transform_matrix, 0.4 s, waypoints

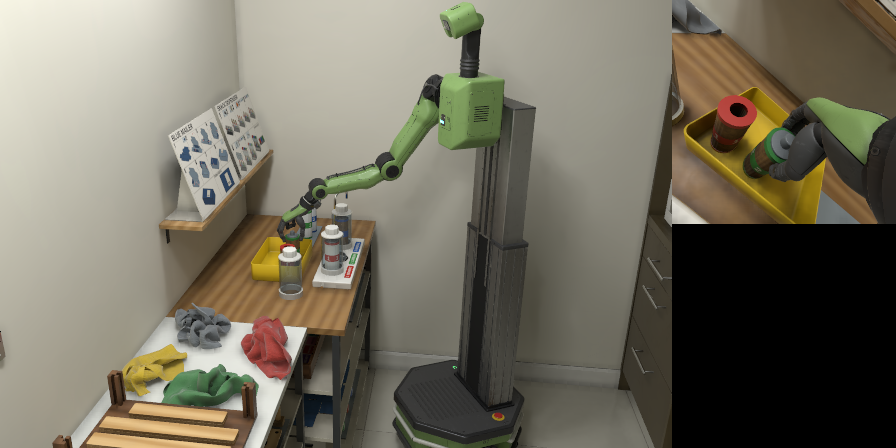R 618 -283 127, 0 0 -100, 95 -30 0, 47, tips 15 15 124, 24 78 125, 7 75 125, -11 43 56. Base. Camera 1221 2078 1141, -29 -88 -37, -95 32 -1
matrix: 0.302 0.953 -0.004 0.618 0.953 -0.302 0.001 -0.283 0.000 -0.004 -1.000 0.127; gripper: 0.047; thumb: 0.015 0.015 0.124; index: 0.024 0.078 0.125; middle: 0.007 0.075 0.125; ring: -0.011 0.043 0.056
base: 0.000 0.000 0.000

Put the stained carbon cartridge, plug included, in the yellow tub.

matrix: 0.297 0.955 0.004 0.617 0.955 -0.297 -0.001 -0.283 0.000 0.004 -1.000 0.117; gripper: 0.032; thumb: 0.016 0.037 0.120; index: 0.023 0.066 0.123; middle: 0.006 0.064 0.122
